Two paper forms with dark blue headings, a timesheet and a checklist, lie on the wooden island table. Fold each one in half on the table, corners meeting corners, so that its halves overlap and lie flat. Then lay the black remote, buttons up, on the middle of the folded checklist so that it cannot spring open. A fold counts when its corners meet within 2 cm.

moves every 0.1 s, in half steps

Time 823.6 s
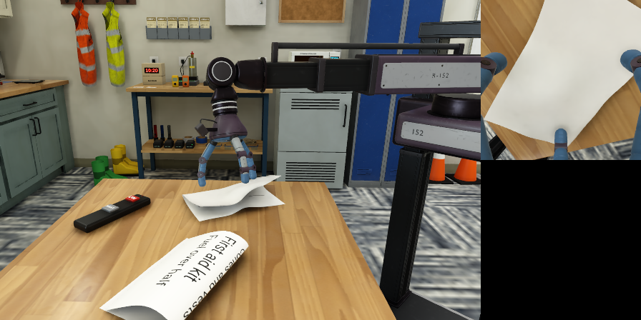C518 R497576447513594468463534586133t500429647i566538646m434538647e513518470

hold
R507500508500496500500
hold
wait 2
R500506500
R500518500e499518497
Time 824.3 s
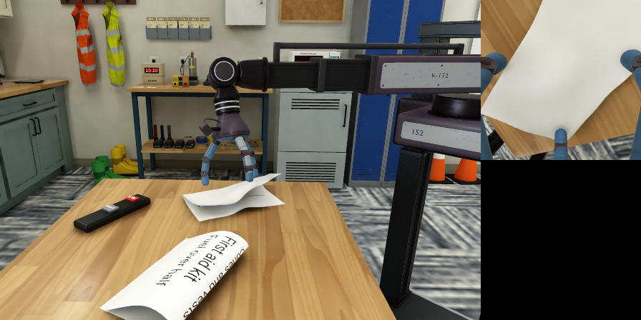C518 R498576449514594469461534585133t500429647i566538646m434538647e514519472

R500534500e499532497
R500542500e499542497
R500538500e499538497
R500522500
hold
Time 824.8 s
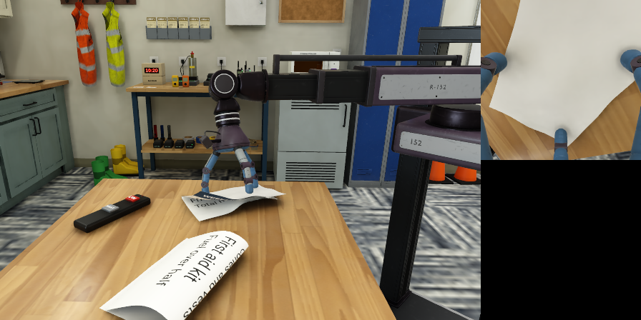C518 R498584449514594469461534585133t500429647i566538646m434538647e514526472

hold
hold
hold
hold
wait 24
R500492500e499492497
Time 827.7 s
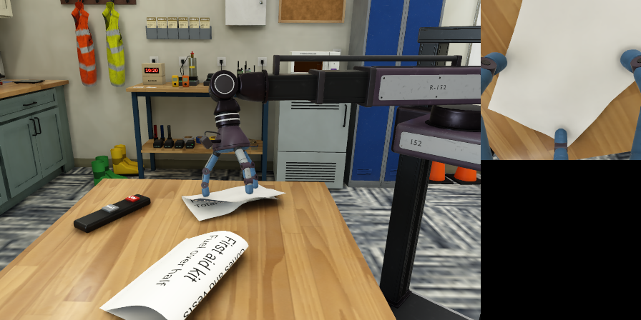C518 R498584449514594469461534585133t500429647i566538646m434538647e514526472

R500480500e499478497
R500468500e499468497
R500470500e499470497
hold
hold
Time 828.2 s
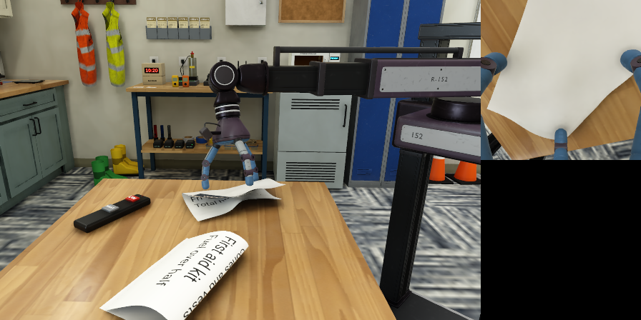C518 R498579449514594469461534585133t500429647i566538646m434538647e514521472

hold
hold
hold
hold
hold
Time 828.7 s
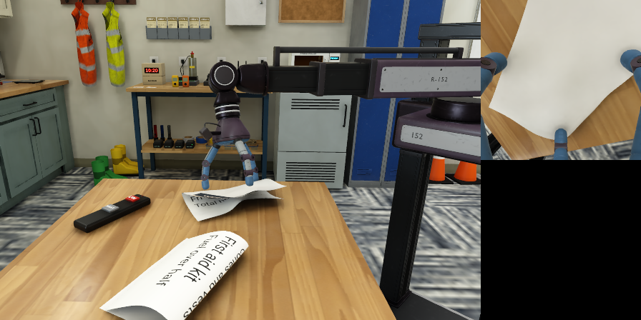C518 R498579449514594469461534585133t500429647i566538646m434538647e514521472

hold
hold
hold
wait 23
R500498500
R500486500e499486497
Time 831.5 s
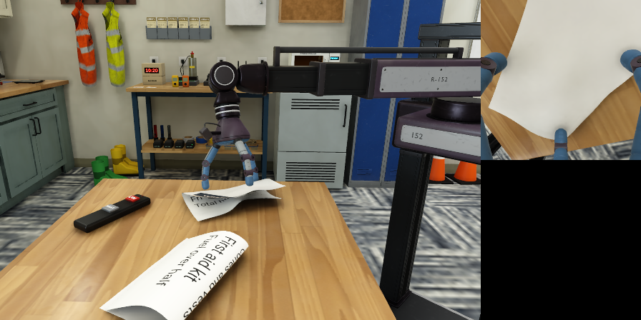C518 R498579449514594469461534585133t500429647i566538646m434538647e514521472

R500468500e499468497
R500454500e499454497
R500452500e499452497
R500466500e499466497
hold
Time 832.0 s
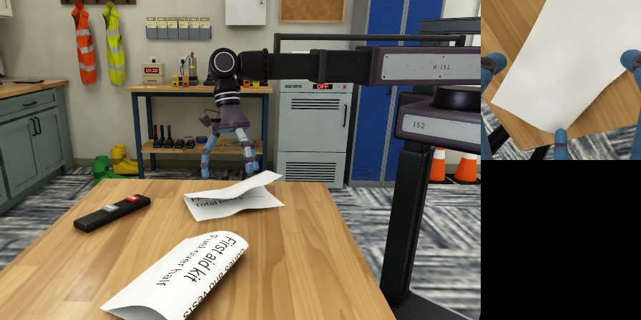C518 R498570449514594469461534585133t500429647i566538646m434538647e514513472

hold
hold
hold
hold
hold
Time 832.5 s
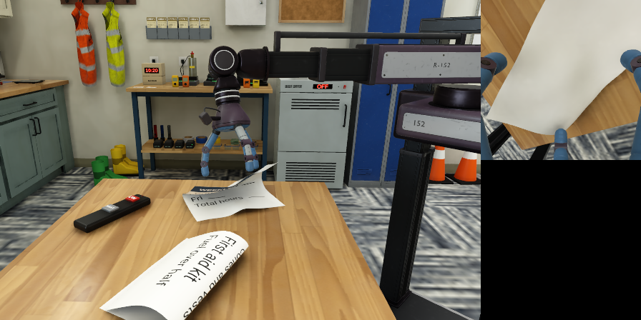C518 R498570449514594469461534585133t500429647i566538646m434538647e514512472

hold
hold
hold
hold
hold
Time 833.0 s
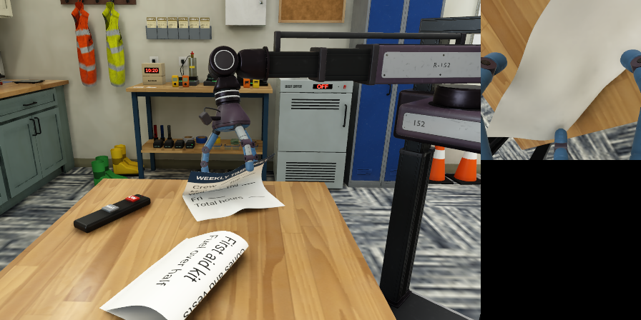C518 R498570449514594469461534585133t500429647i566538646m434538647e514512472

hold
hold
hold
hold
R500510500e498510499
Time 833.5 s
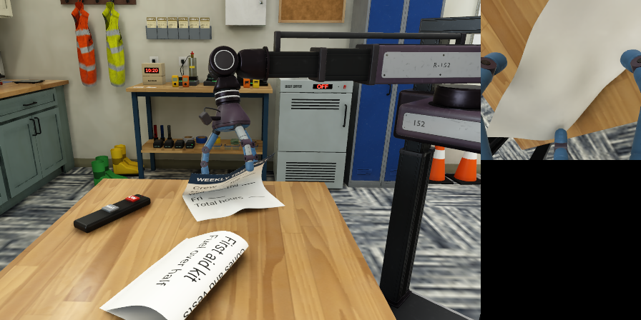C518 R498570449514594469461534585133t500429647i566538646m434538647e514512472

R500524500e498524499
R500538500e498538499
R500540500e498540499
R500528500e498528499
hold
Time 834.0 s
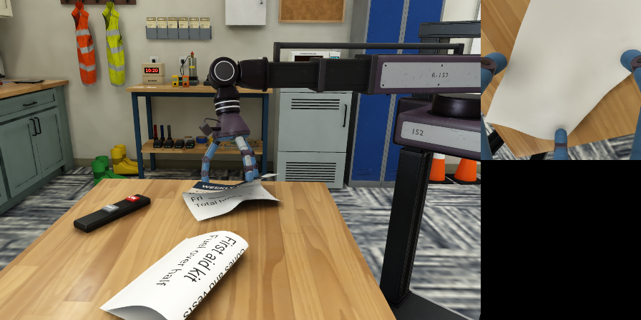C518 R498577449514594469461534585133t500429647i566538646m434538647e514519472

hold
hold
Ri497498500m503498500
Ri487493503m511493503
Ri484491504m516490504
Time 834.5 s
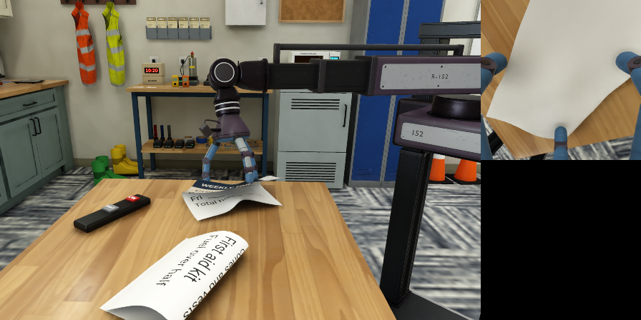C518 R498577449514594469461534585124t500429647i560534648m440535648e514519472

Ri484491503m516491503
Ri484491502m517491502
Ri484491500m516491500
Ri486492499m513493499
Ri490494498m509495498
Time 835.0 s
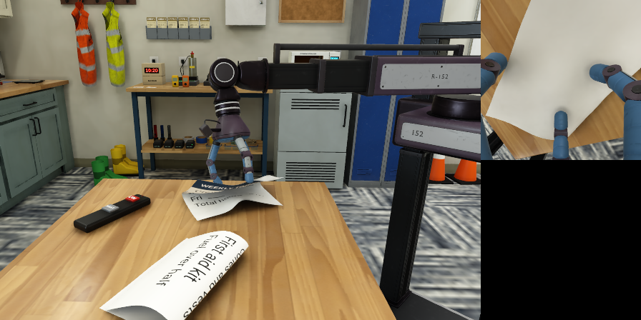C518 R498577449514594469461534585088t500429647i537521650m463522650e514519472

Ri493496498m507496498
Rt500499500i494497498m506496498
Rt500498500i496498498m505497498
hold
hold
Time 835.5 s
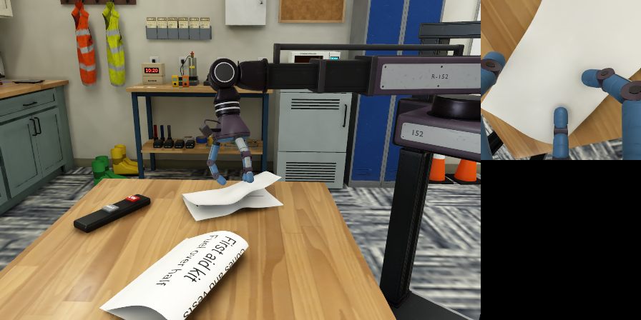C518 R498577449514594469461534585078t500427647i529517647m470517647e514519472

hold
R492506503510500503500
R486512506517502507500
R479514509522504509500
R478514511524504510500
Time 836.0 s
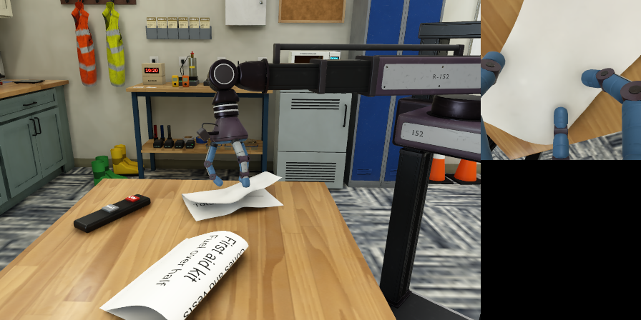C518 R496579450510597478461524589078t500427647i529517647m470517647e514519469

R478512511526504511500
R478510511523504512500
R486504506516502508500
hold
R497500501
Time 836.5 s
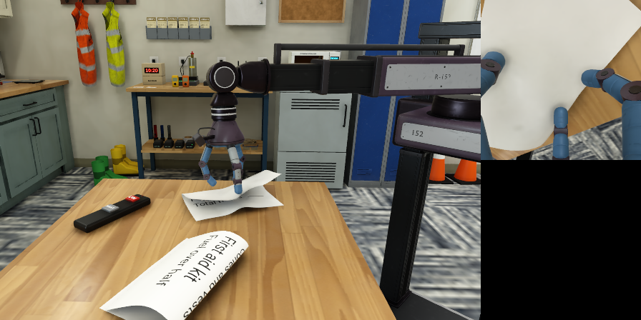C518 R492580452504599491461510592078t500427647i529517647m470517647e514519463

hold
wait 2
R500502500
R500512500e500512500
R500526500e500526500
R500538500e500538500
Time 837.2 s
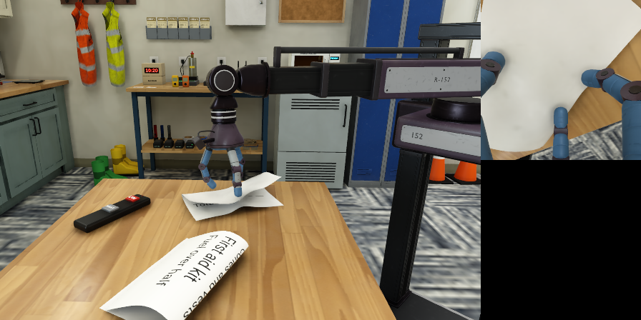C518 R492583452504599491461510592078t500427647i529517647m470517647e514521463

R500536500e501536498
R500522500
hold
hold
Rm500501500
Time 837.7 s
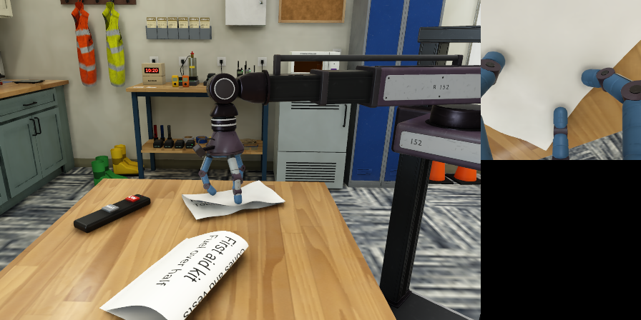C518 R492587453504599491461510592078t500427647i530517646m471516647e514525463

hold
Rm500502500
hold
R500502500
Rm501502500
R500504500
hold
Rm501502501
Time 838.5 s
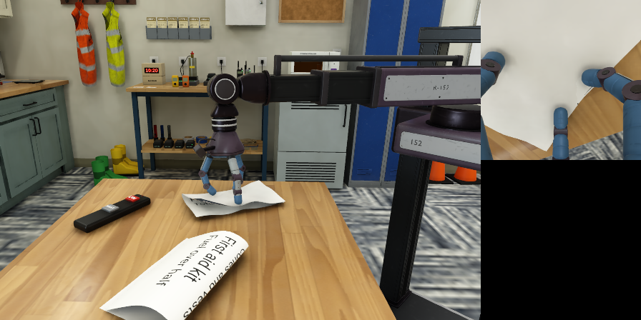C518 R492587453504600491461510592078t500427647i530517646m471517646e514526463

Ri498501502m501502502
Ri497501503m500503503
Ri495501503m501503503
Ri493502503
R499502497i492503502m500505503
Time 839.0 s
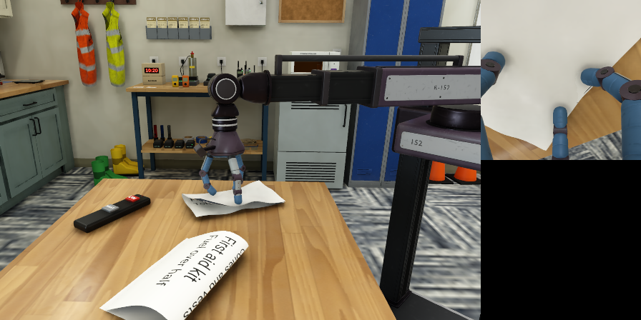C518 R492587453503600492461509592077t500427647i530516647m471516647e514526463

R499500497i492504502m500506503
Ri492506501m500507502
R499500497i491506500m499508501
hold
hold
